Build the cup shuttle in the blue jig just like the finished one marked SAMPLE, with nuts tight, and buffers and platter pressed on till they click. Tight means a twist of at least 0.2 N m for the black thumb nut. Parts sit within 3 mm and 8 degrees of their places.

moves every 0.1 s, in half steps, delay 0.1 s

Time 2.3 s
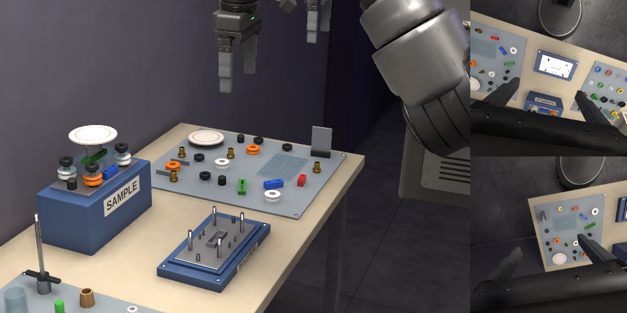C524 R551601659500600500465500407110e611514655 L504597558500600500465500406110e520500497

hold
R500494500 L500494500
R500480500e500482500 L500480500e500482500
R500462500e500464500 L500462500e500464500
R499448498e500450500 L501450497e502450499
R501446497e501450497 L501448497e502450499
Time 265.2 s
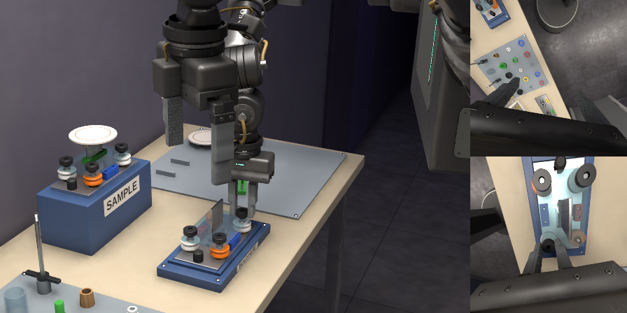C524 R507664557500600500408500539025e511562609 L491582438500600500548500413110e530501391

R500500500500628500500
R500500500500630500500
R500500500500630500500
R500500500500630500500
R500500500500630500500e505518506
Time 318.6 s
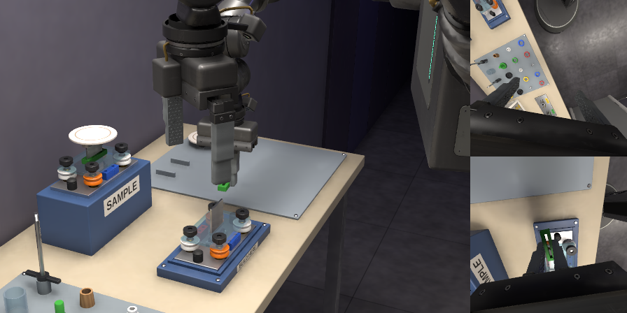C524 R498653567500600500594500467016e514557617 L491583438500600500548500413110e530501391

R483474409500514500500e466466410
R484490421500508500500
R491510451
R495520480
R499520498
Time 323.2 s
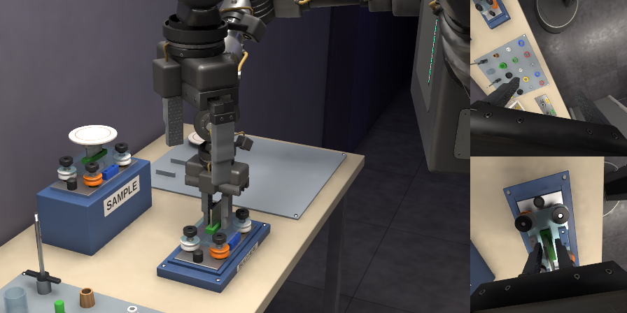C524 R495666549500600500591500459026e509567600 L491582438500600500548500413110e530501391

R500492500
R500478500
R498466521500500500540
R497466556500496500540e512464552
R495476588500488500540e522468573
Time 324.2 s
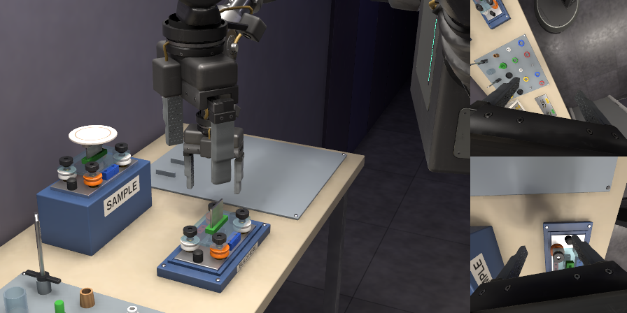C524 R492660578500600500598500481095e516558621 L491582439500600500548500413110e530501391

R494508613501462502500
R494508613501464502500
R495510612500464500500
R494508613500462500500
R493508611500462500500e540506546
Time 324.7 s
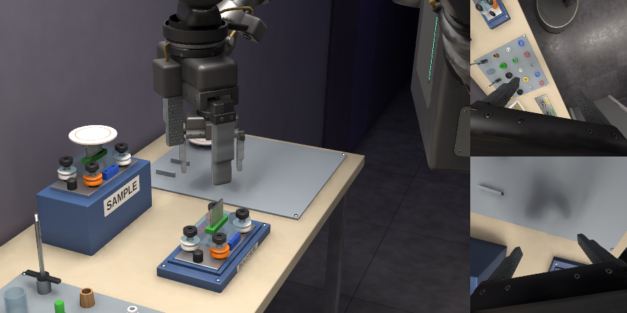C524 R490663609500600500599500517109e528556639 L491582439500600500548500413110e530501391

R492510613501462502500e539512544
R494510613500464500500e537520538
R494508613500464500500
R494508613501462502500e524512524
R493508611501462502500e521514517
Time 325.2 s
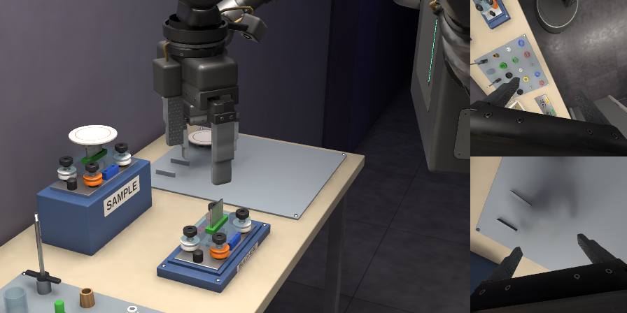C524 R488665635500600499590500544109e536559647 L491582438500600500549500413110e530501391

R494508613501462502500e513524514
R493510611500464500500e504526500
R493510611502464499500e495530489
R494512613502464499500e483540477
R493514606501472502500e471556465
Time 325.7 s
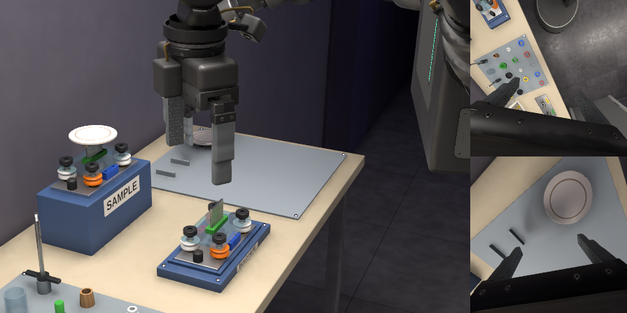C524 R486667666501600499569500573109e537566647 L491582438500600500549500413110e530501391

R497520600501482502500e457574443
R497522576503490501500e462580436
R494522544503494501500e477570449
R494516516
R498508505
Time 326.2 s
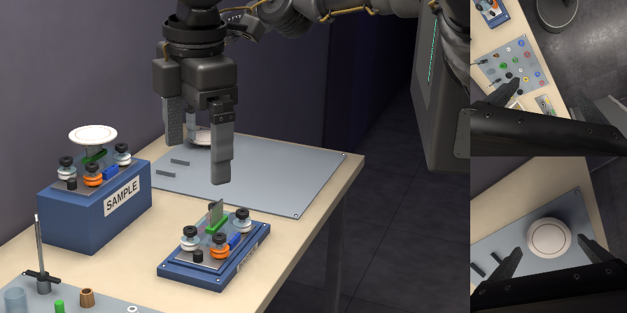C524 R485672681500600499561500579109e530581637 L491582438500600500548500413110e530501391

hold
hold
hold
R498510501
R498518501
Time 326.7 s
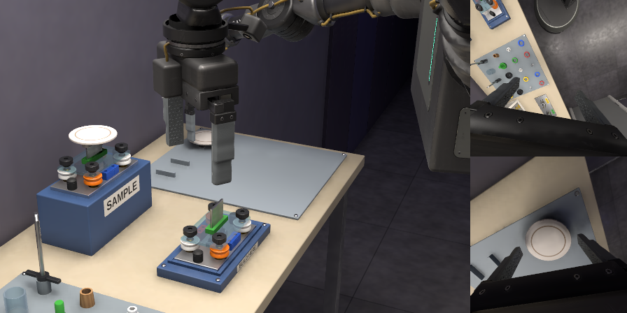C524 R485672682500600500562500579109e530583635 L491582438500600500548500413110e530501391

R499522498
R501518497
R499512498
hold
hold
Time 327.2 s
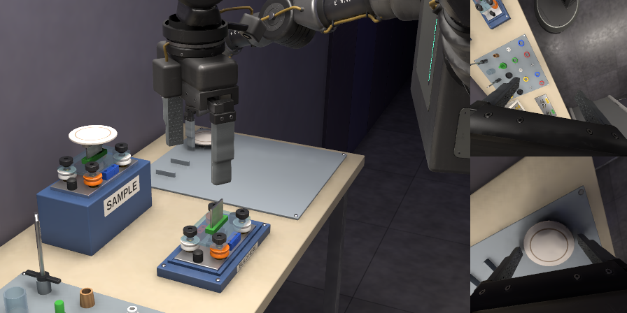C524 R485677682500600500562500579109e531587634 L491582438500600500549500413110e530501391

hold
R502502499500498500474
R502506499
hold
hold
hold
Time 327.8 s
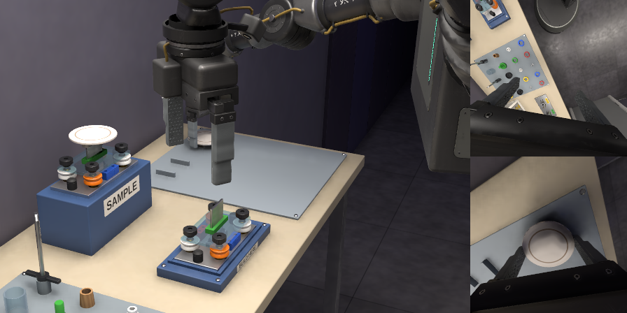C524 R485677681500600500561500579092e531588634 L491582438500600500548500413110e530501391

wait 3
R501486502e496492502
R500470500e494474507
R503462481500502500500e499432531
R506460454
R506458431
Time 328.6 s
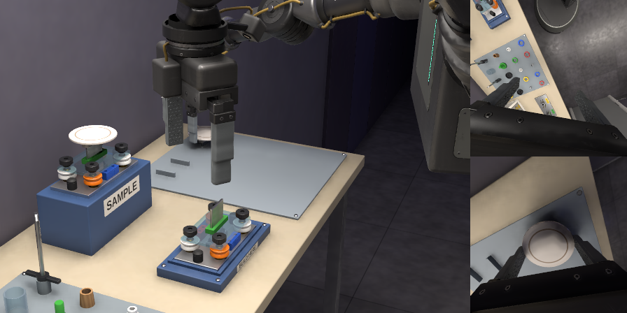C524 R485673681500600500562500579092e530582636 L491582439500600500549500413110e530501391

R506460412
R508468396498498501500
R507474385
R507478385
R507478385499500498500
